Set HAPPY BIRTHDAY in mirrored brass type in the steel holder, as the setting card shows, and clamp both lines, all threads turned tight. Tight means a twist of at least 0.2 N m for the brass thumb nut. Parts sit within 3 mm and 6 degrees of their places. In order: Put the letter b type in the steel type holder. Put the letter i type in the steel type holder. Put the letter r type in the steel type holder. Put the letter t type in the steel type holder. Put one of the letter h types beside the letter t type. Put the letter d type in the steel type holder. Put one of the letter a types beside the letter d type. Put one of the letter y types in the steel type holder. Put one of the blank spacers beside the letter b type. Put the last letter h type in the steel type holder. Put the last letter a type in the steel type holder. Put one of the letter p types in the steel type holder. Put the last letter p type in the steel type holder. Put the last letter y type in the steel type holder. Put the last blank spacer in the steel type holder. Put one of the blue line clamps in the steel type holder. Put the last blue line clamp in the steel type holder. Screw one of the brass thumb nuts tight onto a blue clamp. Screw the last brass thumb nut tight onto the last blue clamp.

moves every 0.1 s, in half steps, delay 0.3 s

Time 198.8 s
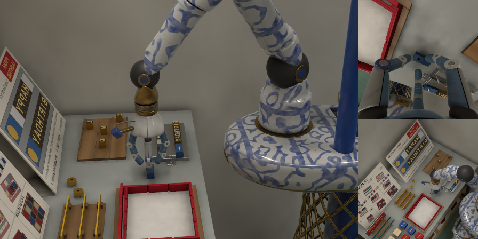C527 R477703577500600500492500600036t500474647i523513647m478513647e528577580

R500514500
R500506500
hold
Rt500504500i497498500m503498500
Rt500506500i495497500m505497500
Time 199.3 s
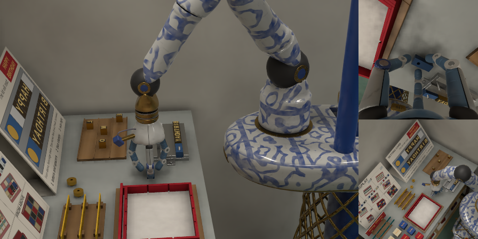C527 R477708578500600500490500599036t500474647i523513647m478513647e525579579

Rt500506500i495497500m505497500
Rt500506499i494497499m506497499
Rt500506499i494497499m506497499
Rt500506500i495497500m503498500
Rt500503499i496497498m504497498
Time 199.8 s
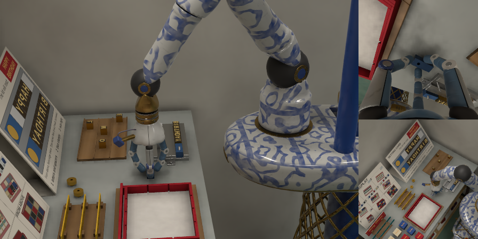C527 R477708578500600500490500599022t500482647i517510647m483510647e525579580

Rt500505497i492495495m509495495
Rt500507496i488494493m513493493
Rt500507496
hold
hold
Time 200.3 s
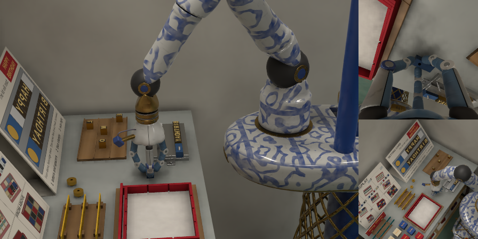C527 R477708578500600500490500599018t500484646i516508646m484508647e525579580

R502486501m512495494
R502470501
R500454503
R501446506
R506448516
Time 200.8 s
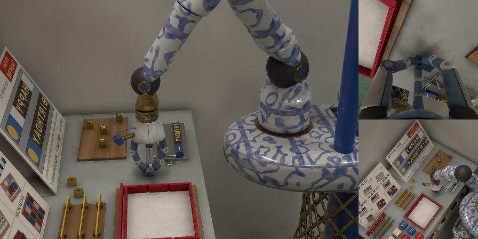C527 R477703578500600500490500599018t500484646i516508646m484509646e527577580

R512458531500502500500
R516478553500504500500i488496494
R520494568501504498500
R519502566501504498500
R518506557500504500500
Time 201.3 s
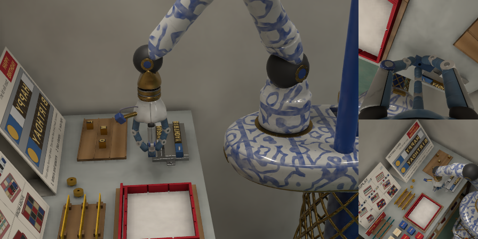C527 R480693585500600500491500600018t500484646i515508646m484509646e536571587

R514508542
R509510529501502498500
R504510515
R501508506
R502506501
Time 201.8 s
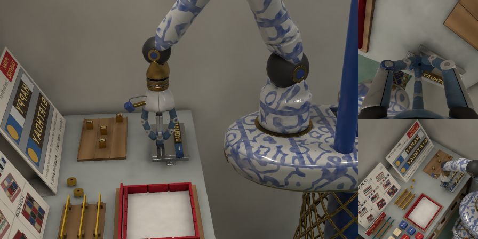C527 R484695599500600500494500600018t500484646i515508646m484509646e536570592

hold
hold
Ri488497495m513495494
hold
hold
R497504500
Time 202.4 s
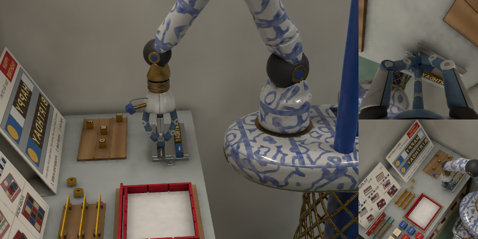C527 R484696600500600500494500600018t500484646i515509646m484509646e535570592

R497508500
R500508500
R500508500499498502500
R500508500
R500506500t500505498i487496494m513496494
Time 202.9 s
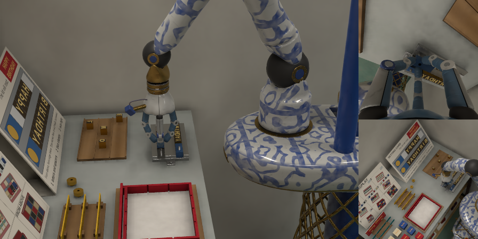C527 R484698600501600500494500600018t500485645i515509646m484509646e534571592

R500506500
R500508500
hold
hold
hold
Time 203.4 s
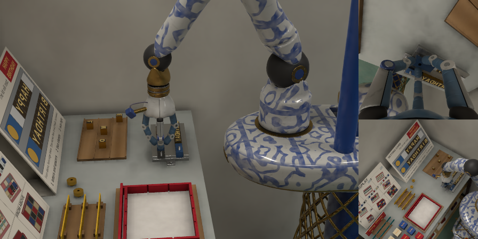C527 R484700600500600500494500600018t500484646i515509646m484509646e532572592

R500506500
R500514500
R500516500
R500514500
R500512500
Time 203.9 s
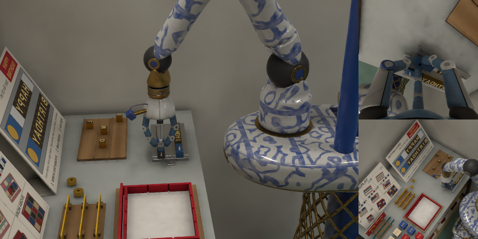C527 R484702600500600500493500600018t500484646i515509646m484509646e531572591

R500510500
R499508502
R499506502t500503499i490498496m510497496
R500504500t500501500i497499499m504499499
Rt500499500i501500500m499500500
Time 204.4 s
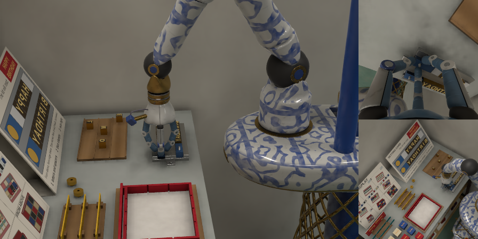C527 R484705600500600500493500600018t500484646i515509646m484509646e528574591

Ri501501500m499501500
Rt500498500i501501500m498501500
Rt500498500i502502500m498502500
Rt500496500i504503500m496503500
Ri504503500m496503500
Ri504503500m496503500
Rm497502501
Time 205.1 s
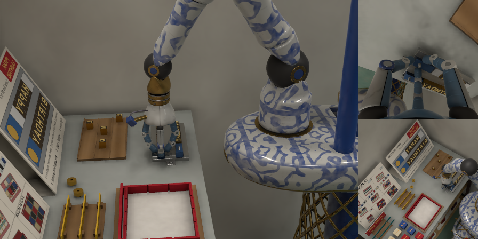C527 R484705600500600500494500600024t500481646i518510646m482510646e528574591

Rm497502501
hold
hold
R498484499i499499500
R497468498t500497500i501500500m497502501
R494462495500498500500t500496500m499500500
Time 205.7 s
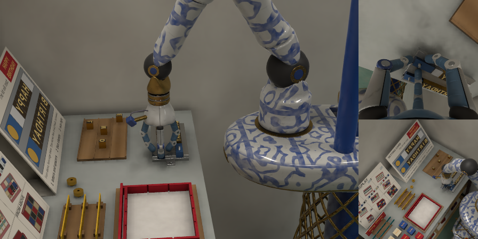C527 R484705600500600500494500600031t500479646i521513646m479512646e528574591

R489464492501494498500m501500500
R483474486501482498500
R478486479500470500500
R472496477500464500500
R470500476500464500500
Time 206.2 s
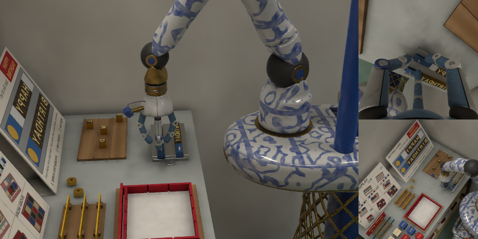C527 R481696597500600500484500599035t500475646i522513646m477513647e533571591

R469500475500464500500
R469500475499464502500
R471500475499464502500
R470500476500464500500
R469500475500464500500
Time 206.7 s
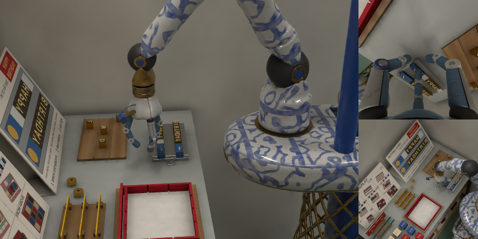C527 R473696591500600500454500589035t500475646i522513646m478513647e529574589

R470500473499466502500
R469500475499466502500
R469500475500464500500
R470500473500464500500
R469500475499464502500
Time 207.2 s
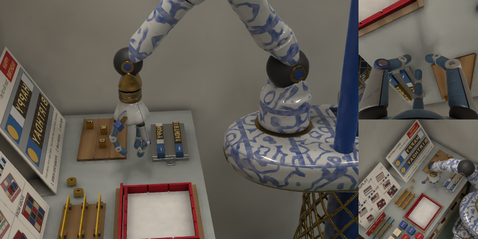C527 R464696583500600500424500565035t500475646i522513646m478513647e524577588

R470500476499464502500
R470500476500464500500
R470500473500464500500
R470500473500464500500
R470500476499466502500
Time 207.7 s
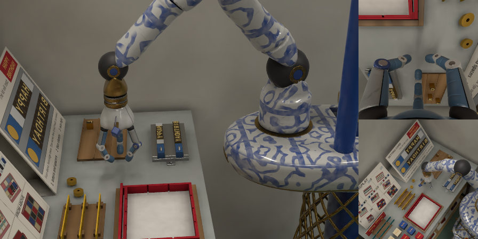C527 R456697576500600500407500538035t500475646i522513646m478513647e518582587

R469500475499466502500
R469500475500464500500
R470500473500464500500
R470500476499464502500
R471502475499464502500
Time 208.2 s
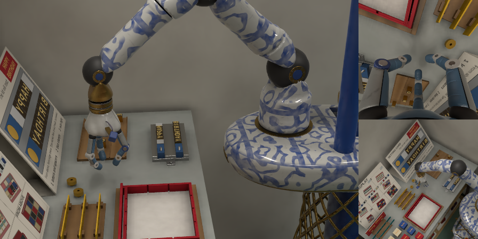C527 R446697568501600500400501500035t500475646i522513646m478513647e512587586

R469500475500464500500
R469500475500464500500
R470502476500464500500
R473504476499466502500
R475508477499468502500
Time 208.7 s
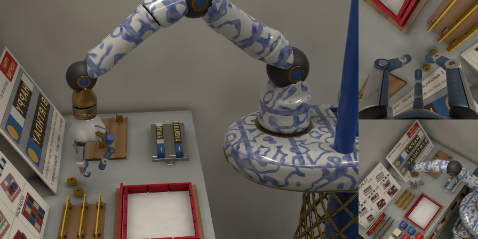C527 R438697561501600500406501466035t500475646i522513646m478513647e506594585

R478514482502474501500
R485522487500484500500
R491526491
R495520496499500502500
R498512499
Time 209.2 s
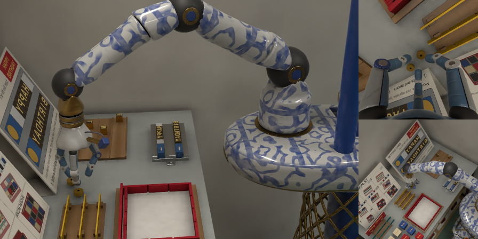C527 R433700556501600500416501445035t500475646i522513646m478513647e501602583

R500506500
hold
hold
hold
R500508500
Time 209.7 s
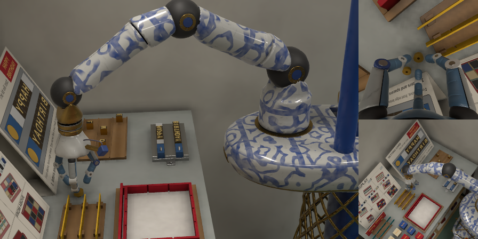C527 R432704556500600500416500445035t500475646i522513646m478513647e500604583

R501518498
R501522498
R501520498
R500516500
R500512500
hold
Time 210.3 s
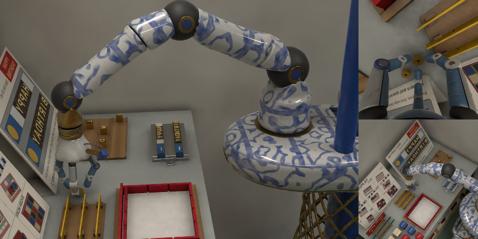C527 R432708555500600500416500445035t500475646i522513646m478513647e499606582

R500502500
Rt500502501i499499501m503498500
Rt500504501i497498501m504497500
Rt500504500i496498500m505497500
Rt500506500i495497500m505497500
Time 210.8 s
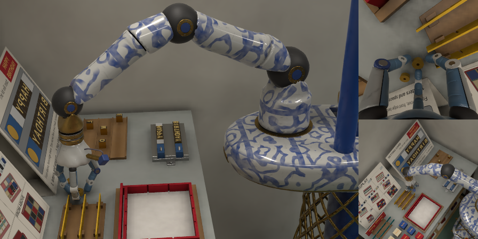C527 R432710555500600500416500445034t500476647i522512647m479513647e498607582

Rt500506500i495497500m505497500
Rt500505500i495498500m505497500
Rt500501499i499499499m501499499
Rt500505497i494496496m506496496
Rt500509496i489493494m511493494
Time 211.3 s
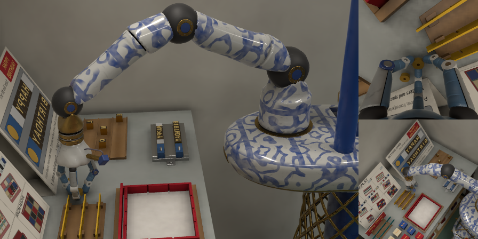C527 R432710555500600500416500445022t500481648i517510648m484509648e498607582

Rt500512494i485492492m514492492
Rt500512495i486492493
Rm513492493
hold
Rt500508497i491494496m509494496
hold
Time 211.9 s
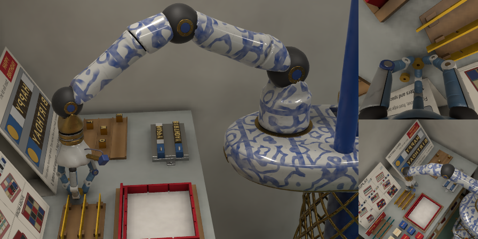C527 R432710555500600500416500445020t500482646i516509646m486509646e498607582

R502496501
R502484501
R502468501
R502454501
R505444504
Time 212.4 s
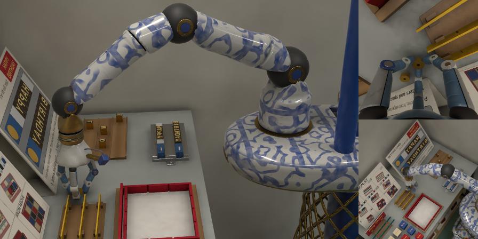C527 R432709555500600500416500445020t500482647i517509646m485509647e499606582

R515444511500496500500
R526454519500490500500
R547474534501480498500
R565490547501472498500
R576498552500468500500t500509496i490494495m509493495
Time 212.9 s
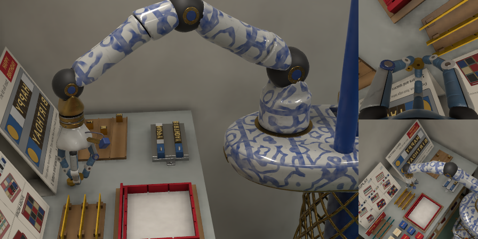C527 R434696557500600500418499443020t500482647i517509646m485509647e504597585

R580500557501466498500t500510495i488493494m511492494
R581502558500466497500t500511495i487492493m512491493
R581502558500466497500m513491493
R581500558501466498500
R581500558501466498500
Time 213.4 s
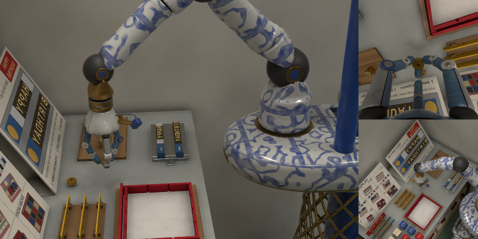C527 R456694572499600500440499420020t500483646i516510646m485509646e517581596

R582500557501466496500
R581502556501466496500
R579502554501466498500
R575500554501468498500
R565500547501474498500
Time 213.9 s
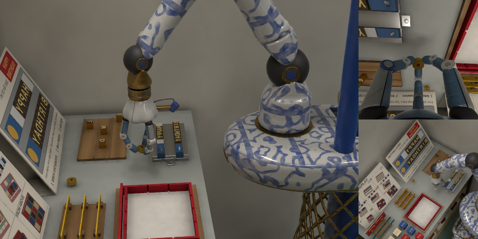C527 R476694587499600500466499406020t500483646i516509646m485509646e531571605

R552502537500480497500
R539506525500484497500
R526510519501490498500t500509496i489492495m511492494
R513512509501494498500i491493496m509493495
R505508504501498498500t500508497
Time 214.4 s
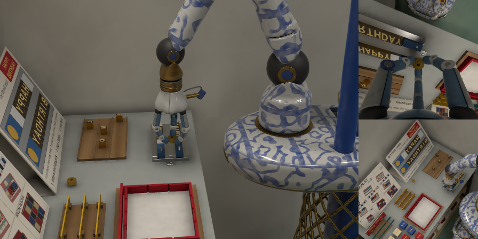C527 R495695600500600499493499400020t500483646i516509646m485509646e542566609

R502504501
R500502500i491494495
hold
hold
hold
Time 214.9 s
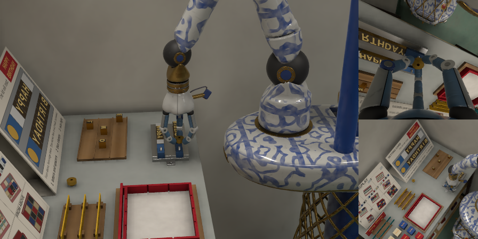C527 R497697601500600500495500400020t500482647i517509647m485509646e541567609

R498504499
R498508499
R498508499
R498506499
R498506499
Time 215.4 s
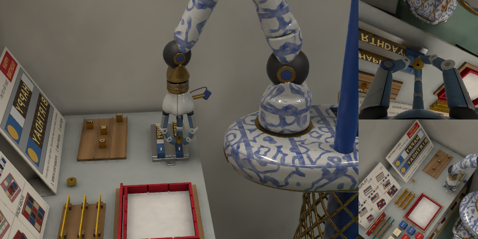C527 R497698601500600500495500400020t500482647i516509646m485508646e540567609

R500508500
R500506500
R500506500
R500506500
R500506500
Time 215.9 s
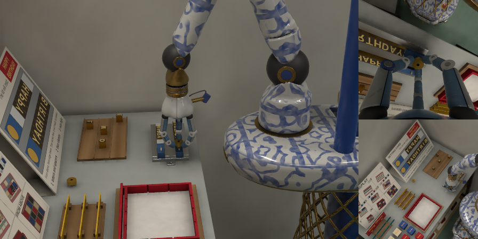C527 R497700601501600500495500400020t500482647i516509646m485508646e538568609

Rt500510495
Ri490493495m509493495
Rt500511495i488492494m510492494
hold
R498500499500508500500t500511495i487492494m511491494
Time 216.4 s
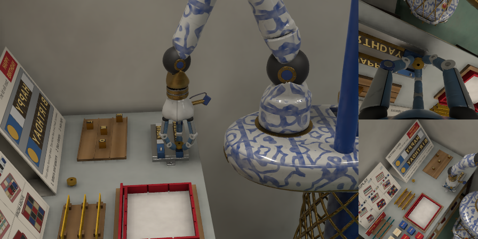C527 R497702601500600500495500400020t500482646i517509646m486509646e537568609

R498500499499544502500i488492494
R499500502499584502500i488493494m510492494
R499500502500600500500m509492495
R500500500500604500500t500510496i488494495m508491495
R500498500500604500500i489494495
R500498500500604500500
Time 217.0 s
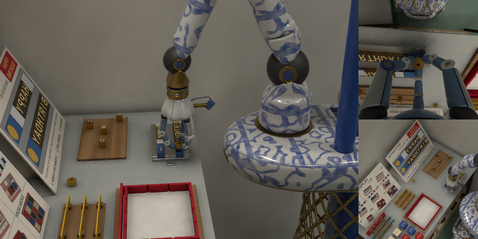C527 R497702601500600500445500417020t500482647i517508646m486509646e537568607

R500500500500604500500
R500498500500602500500
R501498498500602500500
R500498497502604501500
R500498497502604501500
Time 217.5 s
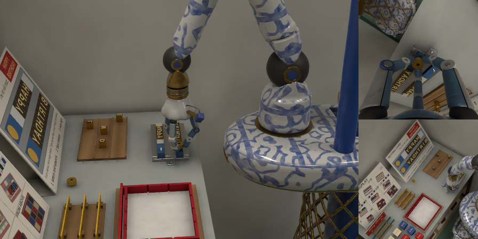C527 R497702601500600500401500512020t500481647i516508646m485508646e537568602

R500498497500604500500
R501498498500604500500
R501498498500604500500i492493495m511492494
R500498497500604500500
R500498497500602500500
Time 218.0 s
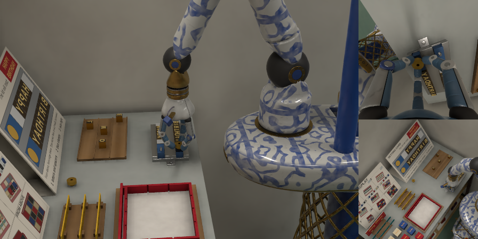C527 R497702601500600500457500590020t500482647i516509646m484508647e538568596

R500496497500602500500
R500496497500604500500e505504469
R498498496500604500500
R498498496500604500500t500507497i492494497m508493496
R500496497500602500500t500502499i497498499m502497499
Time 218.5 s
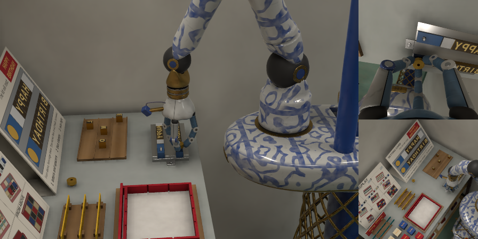C527 R497702601500600500554500584020t500483647i517510647m485510647e538569590

R500496497500588500500t500499500i499500500m499499500
R500498497500516500500t500498500i500500499m498500500
R498498499500438500500t500497500i500501499m497500500
R497498500500404500500t500497500i501500499m497501500
R500500500502398501500t500496500i502501499m497502500
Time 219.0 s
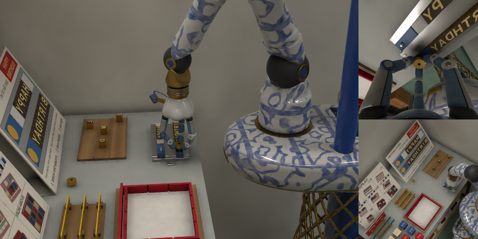C527 R497701601500600500589500546024t500482647i520512648m484511647e538570584

R502500501502398501500
R502498501500398500500t500498500i501500500m498501500
R500500500500398500500t500499500
R500500500500400500500
R500498500498400499500i499500500
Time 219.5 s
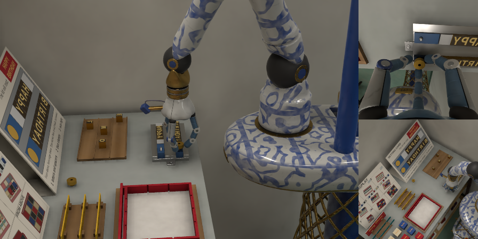C527 R497701601500600500521500598031t500477647i521512646m480512647e539569591

R502498501498398499500
R500500503500398500500m500499499
R500500500500400500500
R500500500500400500500
R502500501500400500500
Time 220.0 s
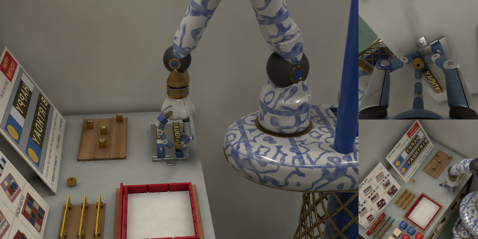C527 R497701601500600500430500571031t500477647i520512647m480512647e538568597

R500498503500400500500
R499498502500398500500
R500500500500398500500
R500500500501398498500
R499500502501400498500
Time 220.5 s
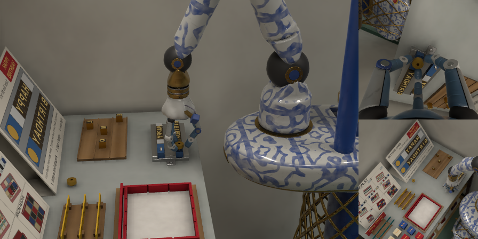C527 R497701601500600500402500482031t500477647i520512647m480511646e538568602

R500500500498400499500
R502500501498400499500
R502498501500398500500
R499498502500398500500
R499500502500400500500
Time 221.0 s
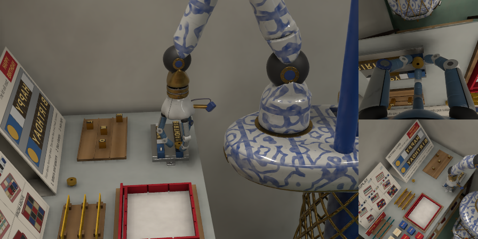C527 R497701601500600500470500405031t500477647i520512647m480511646e538568607

R500500500500400500500
R502500501500398500500
R502500501501398498500
R500500500501400498500t500503500i498498500m502499500
R499500502500400500500t500505500i496497500m504498500
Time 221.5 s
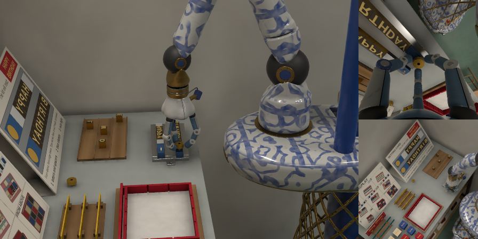C527 R497701601500600500563500422031t500477647i520512647m480511646e538568612

R499500502500406500500t500505500i496497500
R500500500500442500500t500505500i495498500m504498500
Rt500505500i495498500m500501500
Rt500501499i499499499m502500499
Rt500504498i495497497m506497497
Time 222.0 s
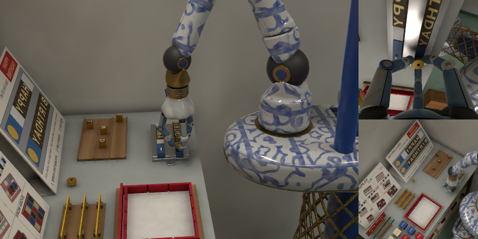C527 R497701601500600500599500486022t500482647i516509647m482510647e537569617

R500500500498508499500t500507496i491495495m511494495
R501498498500544500500t500506497i492496496m509495496
R501498498500582500500
R502498497500598500500i491496496
R500498497502602501500t500508497i490497496
